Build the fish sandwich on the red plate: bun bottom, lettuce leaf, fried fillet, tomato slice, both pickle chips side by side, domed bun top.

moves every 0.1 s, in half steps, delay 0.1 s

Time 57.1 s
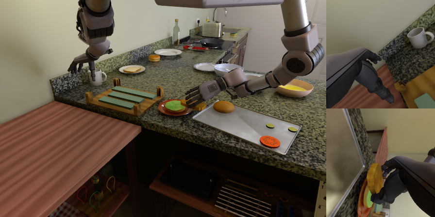C528 R532614486437564545436490424065t515507624i524589625m505584625r486581622l465581609e605548425 L400591517479597508584522451096t515512623i526395624m505394625r484394622l460398603e451517426

R426510552
R440516542
R464524524
R485526511
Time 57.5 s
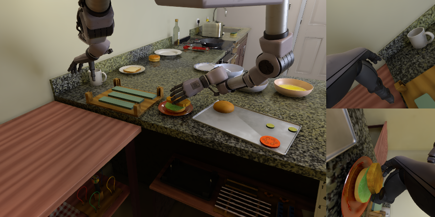C528 R517617496437564545436490424065t515507624i524589625m505584625r486581622l465581609e591551434 L400591517479597508584522451096t515512623i526395624m505394625r484394622l460398603e451517426

R499518501t500504500i500497501m500503500r500504500l499504500
Rt500495501i500503501m500509501r499511500l498509499
Rt500490500i501507500m500512500r499516500l498511498
Rt500490500i501507500m500510500l498510497
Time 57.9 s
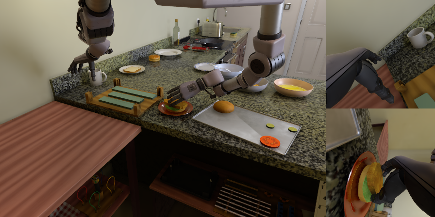C528 R516620497437564545436490424072t515504625i525592626m505590626r486588622l463588609e590551435 L400591517479597508584522451096t515512623i526395624m505394625r484394622l460398603e451517426

Ri500504499
Ri500501500
hold
hold
R511488491498496496500t500496500i500504500m500504500r500505500l499503499
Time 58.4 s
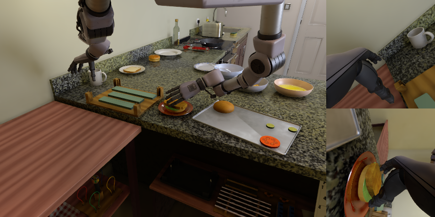C528 R516620497437564545436490424088t515495625i525598625m505598626r485597622l462595606e590551435 L400591517479597508584522451096t515512623i526395624m505394625r484394622l460398603e451517426

R524478479495492493500t501493499i500505500m500508500r499508500l499506498
R552482461494484489500t501493499i501507499m500508500r499508499l499506497
R570494444491478483500
R583500435489474479500
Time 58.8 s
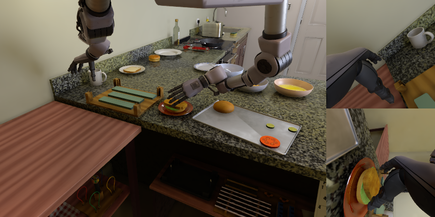C528 R524617491438569537442492419096t515488623i526605625m505606626r484606622l461600604e600549432 L400591517479597508584522451096t515512623i526395624m505394625r484394622l460398603e451517426

R586502432488474478500
R583502432489474476500
R582504431490474478500
R583504432492474476500
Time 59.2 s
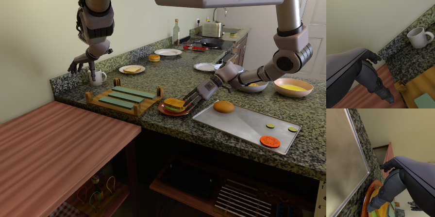C528 R542617476446581521456494410096t515488623i526605625m505607626r484607621l461601604e612544428 L400591517479597508584522451096t515512623i526395624m505394625r484394622l460398603e451517426

R586504429492472476500
R586504429493472475500
R583506430495474476500
R584504428496474475500
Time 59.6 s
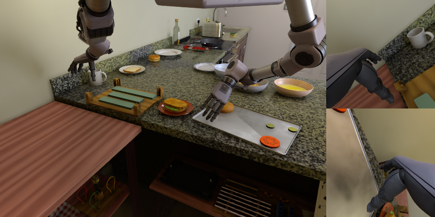C528 R560619460458590507474496404096t515488623i526605625m505607626r484607621l461601604e623538425 L400591517479597508584522451096t515512623i526395624m505394625r484394622l460398603e451517426

R583504430497474476500
R583504430499474475500
R584506428499474475500
R583506427500474473500
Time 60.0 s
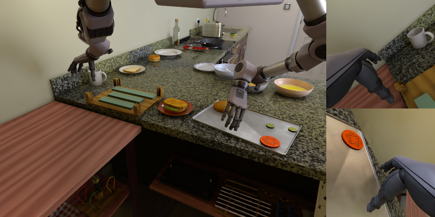C528 R578620445474597500491498400096t515488623i526605625m505607626r484607621l461601604e632530419 L400591517479597508584522451096t515512623i526395624m505394625r484394622l460398603e451517426

R582504428502476474500
R579504428503476476500
R572504436503478479500
R558504448502482483500
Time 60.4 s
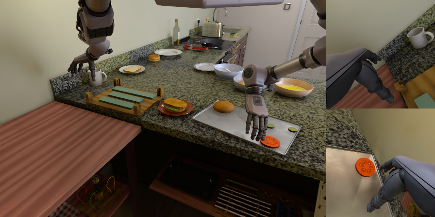C528 R596621430492600499509500400096t515487623i526605625m505607626r484607621l461601604e638523413 L400591517479597508584522451096t515512623i526395624m505394625r484394622l460398603e451517426

R545502462502488486500
R523502481501494493500
R507500493500498497500
hold
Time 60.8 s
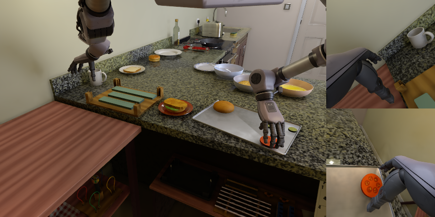C528 R604622423500600500517500401096t515488623i526605625m505607626r484607621l461601604e640521410 L400591517479597508584522451096t515512623i526395624m505394625r484394622l460398603e451517426

R500500500
hold
Rm500493500r500498501
Rm500469495r502478501l501495502
Ri500501500m500446475r504447486l507468504
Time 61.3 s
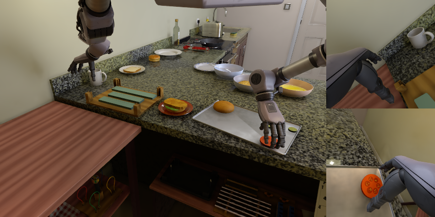C528 R604621423500600500517500401096t515488623i526605625m505601626r484605622l461600604e640521410 L400591517479597508584522451096t515512623i526395624m505394625r484394622l460398603e451517426

Ri500499500m500450459r504441460l512442484
Ri500499500m500472458r502462448l510448457
Rr500487462l504475454
Ri500501500m500498490
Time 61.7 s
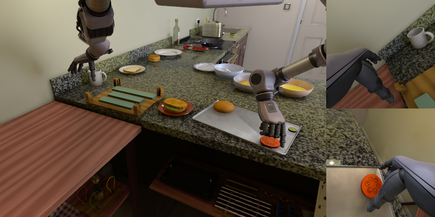C528 R604621423500600500517500401072t515487623i526604625m505544581r489540576l473537576e640521410 L400591517479597508584522451096t515512623i526395624m505394625r484394622l460398603e451517426

Rm500500496r500500495
Rl500500497
hold
R500506500t500508502i500497501
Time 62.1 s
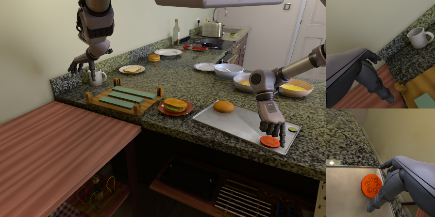C528 R604621423500600500517500401072t515487623i526605625m505544574r489540566l473537560e640521410 L400591517479597508584522451096t515512623i526395624m505394625r484394622l460398603e451517426

R500520500t499510501i499494501
R499530499
R499528499t500503500i500495500
R500518500t500502500i500499500
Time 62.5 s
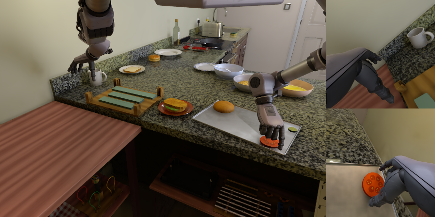C528 R604627423500600500517500401059t515497624i525598626m505544574r489540566l473537559e636524408 L400591517479597508584522451096t515512623i526395624m505394625r484394622l460398603e451517426

R500508500t500507501i499493501m500500499r500500499l500500499
R500502500t501500500i500498500m500499500r500500499l500501500
Rt500499500i500498500r500501500l500500501
Rt500503500m500500501r500500501l500500501
Rt500507498i499496500
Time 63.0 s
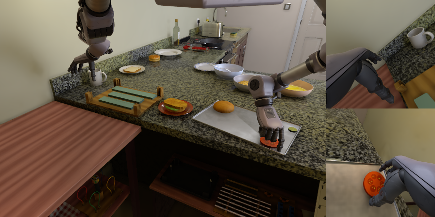C528 R604627423500600500517500401056t515498624i525595626m505543574r489540566l473538560e636525408 L400591517479597508584522451096t515512623i526395624m505394625r484394622l460398603e451517426

Rt500511493i499492498
Rt500512490i499489493
Rt500505493i499488489
Rt501505493i500494495
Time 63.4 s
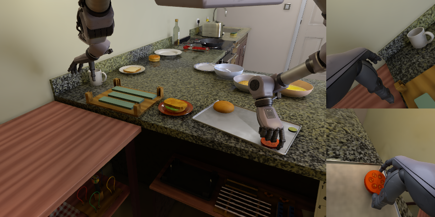C528 R604628423500600500517500401041t515509616i524587619m505544575r489540567l473538560e636525408 L400591517479597508584522451096t515512623i526395624m505394625r484394622l460398603e451517426

Rt501507499i500492501m500500499r500500499l500500499
Rt501513497i499486500m500500497r500500497l500500497
Rt501517497i498479496
Rm500500497r500500497l500500497
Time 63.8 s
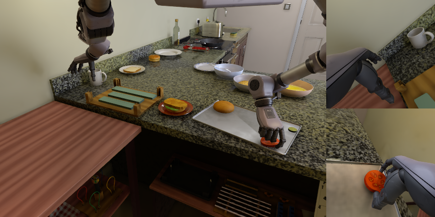C528 R604627423500600500517500401033t515515613i524582618m505544572r489540564l473538557e636525408 L400591517479597508584522451096t515512623i526395624m505394625r484394622l460398603e451517426

Ri499485497m500500497r500500497l500500498
Rm500500497r500500497l500500498
Ri499489498m500500497r500500497l500500498
Rm500500497r500500497l500500498
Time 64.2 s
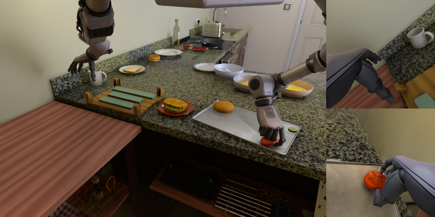C528 R604627423500600500517500401027t514518611i523577617m505544568r489540560l473538555e636525408 L400591517479597508584522451096t515512623i526395624m505394625r484394622l460398603e451517426

Ri499490497m500500497l500501498
Rt501507498i499491497m500500497r500501498l500501498
Ri499493498m500500497r500501498l500501498
Rt502505498i500495498m500501498
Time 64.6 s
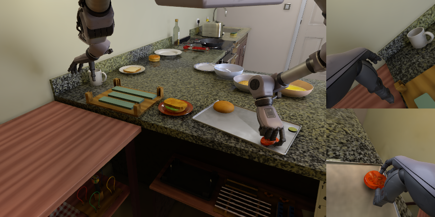C528 R604627423500600500517500401026t514519610i523576615m505544564r488541557l473539552e636525408 L400591517479597508584522451096t515512623i526395624m505394625r484394622l460398603e451517426

R499506501t502503499i500496498m500501498r500501499l500501499
Rt502502500i500496499
R500506500t501502499i500497499r500502499l500501499
Rt501502499i500498499r500501500l500501500
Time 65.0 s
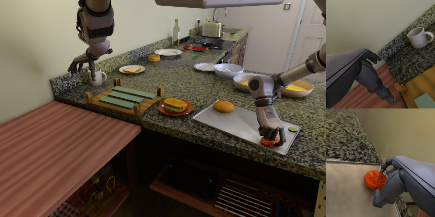C528 R604627423500600500517500401031t515516610i524579615m505545563r488542556l472540551e636525408 L400591517479597508584522451096t515512623i526395624m505394625r484394622l460398603e451517426

Rt501502500i500498500m500500502r500500501l500500501
Rt501502500i500498500m500500503r500499502l500499502
Rt501502500m500499504r500499503l500499503
R500502500i500497499m500499504r500499503l500499503
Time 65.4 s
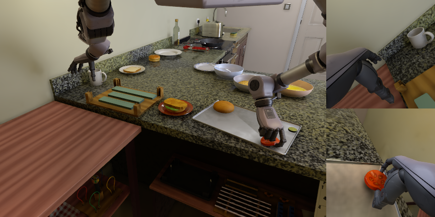C528 R604628423500600500517500401034t515515610i524582615m505544566r488542558l473539553e636525408 L400591517479597508584522451096t515512623i526395624m505394625r484394622l460398603e451517426

Rr500499503
Rm500500502l500499502
R500498500t500502500m500500502r500500502
R500496500i500497500
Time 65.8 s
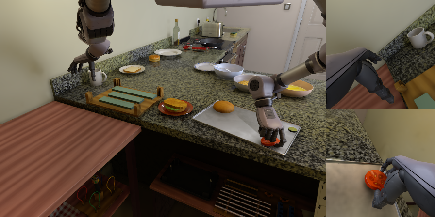C528 R604628423500600500517500401033t515515610i524583614m505544569r489541561l473538556e636525408 L400591517479597508584522451096t515512623i526395624m505394625r484394622l460398603e451517426

R500494500t500501499l500500501
R500492500i500496500m500500501
R500488500t501502499
R500484500
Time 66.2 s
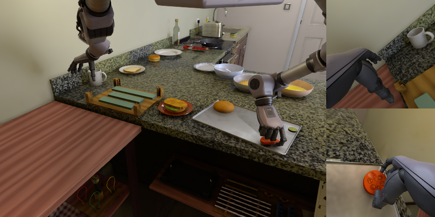C528 R604626423500600500517500401031t515516609i524580615m505544570r489541562l473538557e637524409 L400591517479597508584522451096t515512623i526395624m505394625r484394622l460398603e451517426

R500482500t500497502i500500498m500500504r500499504l500499503
R500482500
R500480500l500500502
R500480500
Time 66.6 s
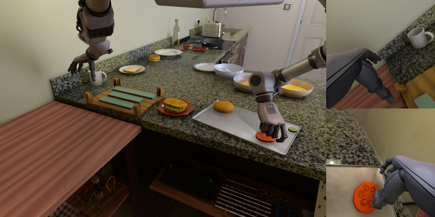C528 R604622423500600500517500401033t515513611i524579613m505543574r489540566l473537559e639521410 L400591517479597508584522451096t515512623i526395624m505394625r484394622l460398603e451517426

R501482499
R500486500
R500492500
hold
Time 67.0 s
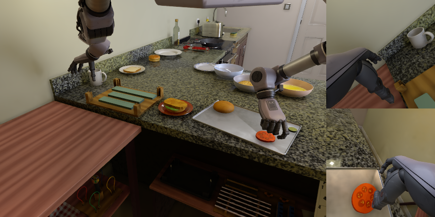C528 R604619423500600500517500401034t515513611i524580613m505544574r489540566l473538559e641519411 L400591517479597508584522451096t515512623i526395624m505394625r484394622l460398603e451517426

hold
hold
R498504509t500497504i500503504
R498508517501500501500t500494509i500504508
R498512520t500491512i500506511
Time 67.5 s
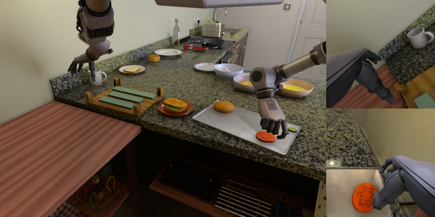C528 R604620424500600500517500401039t515510616i524583617m505544574r489540566l473538559e641520411 L400591517479597508584522451096t515512623i526395624m505394625r484394622l460398603e451517426

R499512518t500492508i500507508
R497514519t500491504i501510504
R497514521500502500500
R498516520
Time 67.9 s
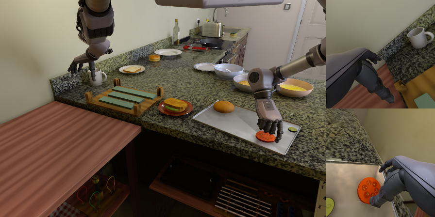C528 R603622428500600500516500401055t515499624i525594625m505544574r489540566l473538559e639523413 L400591517479597508584522451096t515512623i526395624m505394625r484394622l460398603e451517426

R498516520
R498514511
R499514507
R500512500
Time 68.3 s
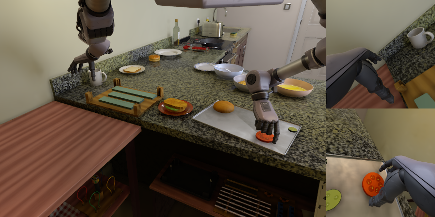C528 R603626431500600500516500401057t515497624i525595625m505544574r489540566l473538559e636526414 L400591517479597508584522451096t515512623i526395624m505394625r484394622l460398603e451517426

R500512500
hold
hold
hold
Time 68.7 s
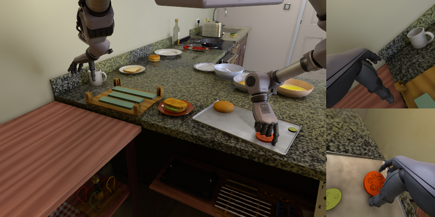C528 R603627431500600500516500401057t515497624i525595625m505544574r489540566l473538559e635527414 L400591517479597508584522451096t515512623i526395624m505394625r484394622l460398603e451517426

Rt500503500i500495500
Rt500507499i499492497
Rt500509494i499490492
Rt500510489
Rt500506493i500495493
